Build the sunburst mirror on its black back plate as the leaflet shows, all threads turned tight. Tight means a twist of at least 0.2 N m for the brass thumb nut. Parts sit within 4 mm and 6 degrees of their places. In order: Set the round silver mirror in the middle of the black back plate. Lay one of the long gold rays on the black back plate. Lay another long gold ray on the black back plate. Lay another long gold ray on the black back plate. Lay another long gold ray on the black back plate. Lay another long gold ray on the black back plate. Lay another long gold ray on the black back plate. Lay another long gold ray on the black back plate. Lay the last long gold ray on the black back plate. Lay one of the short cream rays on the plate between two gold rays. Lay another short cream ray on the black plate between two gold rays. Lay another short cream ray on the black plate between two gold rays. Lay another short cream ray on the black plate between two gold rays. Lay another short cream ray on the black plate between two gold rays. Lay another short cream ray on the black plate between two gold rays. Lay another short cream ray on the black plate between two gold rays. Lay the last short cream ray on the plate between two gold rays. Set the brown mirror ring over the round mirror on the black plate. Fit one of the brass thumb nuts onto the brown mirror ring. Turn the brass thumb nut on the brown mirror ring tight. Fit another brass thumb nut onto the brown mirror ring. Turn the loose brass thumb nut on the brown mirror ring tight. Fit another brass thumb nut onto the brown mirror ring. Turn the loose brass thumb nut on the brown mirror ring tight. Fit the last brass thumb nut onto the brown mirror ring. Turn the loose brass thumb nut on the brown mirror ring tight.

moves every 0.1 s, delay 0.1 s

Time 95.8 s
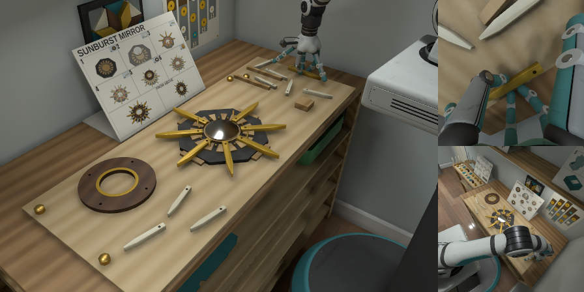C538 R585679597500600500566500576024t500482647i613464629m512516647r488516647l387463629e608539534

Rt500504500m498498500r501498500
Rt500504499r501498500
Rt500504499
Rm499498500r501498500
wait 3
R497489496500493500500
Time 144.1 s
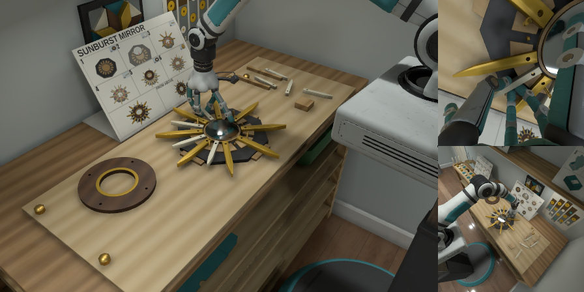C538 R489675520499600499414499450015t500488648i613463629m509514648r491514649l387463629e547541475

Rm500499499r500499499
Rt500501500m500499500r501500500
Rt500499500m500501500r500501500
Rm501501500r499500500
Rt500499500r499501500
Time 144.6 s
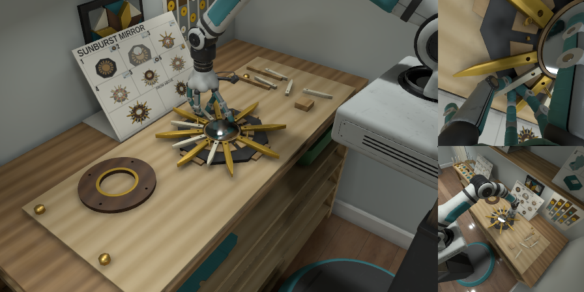C538 R489675520499600499414499450016t500488648i613463629m510515648r491515649l387463629e547541475

R501497500t500498500m501501500r499501500
R503489501500501500500t500495500m503504500r497504500
R507481503500503500500t500493499m503503499r497503499
R520483512500506500500t500495499m501501499r499500498
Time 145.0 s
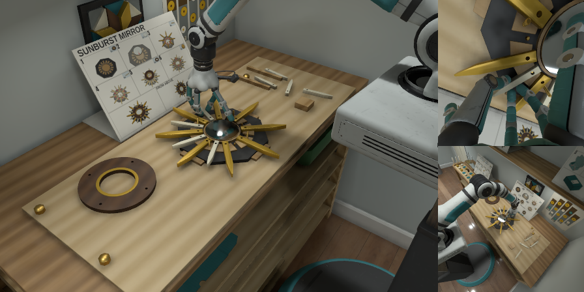C538 R489674520499600499413499450021t500485648i613463629m511516648r489516649l387463629e548539475

R533489520500509500500t500498499m500499499
R541495525500512500500m499498499r501498499
R543498526500513500500
R543499526500513500500
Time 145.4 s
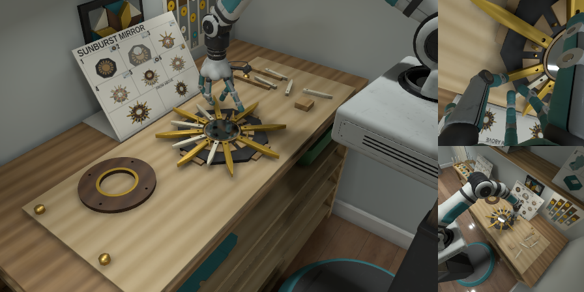C538 R502669527499600500407499462025t500480647i613463629m512517647r488517647l387463629e555533479

R544499526500513500500
R544499526500513499500
R543499526500513499500
R543499526500512500500
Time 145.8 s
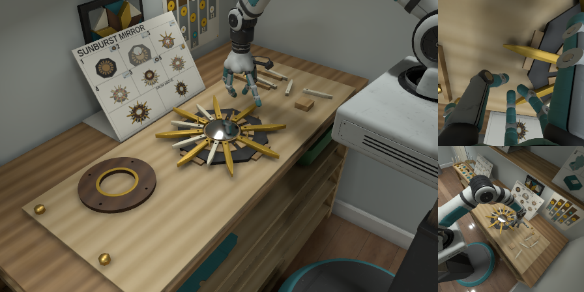C538 R521669539499600499402499482024t500480647i613463629m511516646r489516647l387463629e564530486

R543499526500512500500
R543499526500513499500
R543499526501513499500
R543500526501513500500
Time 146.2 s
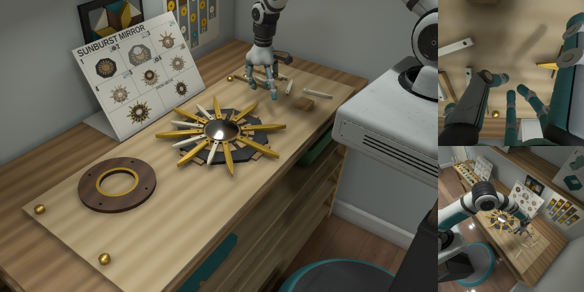C538 R539668551499600499400499501024t500480647i613463629m511516646r489516647l387463629e574530492

R543500526500513500500
R542500525500512499500
R538501523501511499500
R530506517500510500500
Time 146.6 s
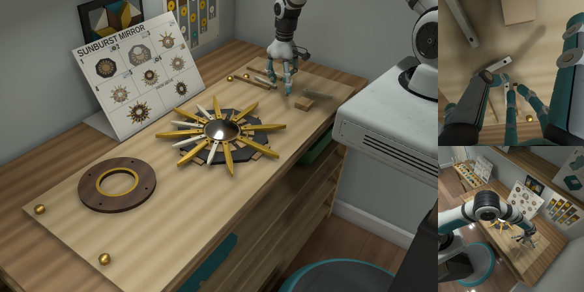C538 R558669563499600500402500520024t500480647i613463629m511516646r489516647l387463629e584531498

R521508512500507500500
R510505506501504499500
R503501501
R500499498500500500500
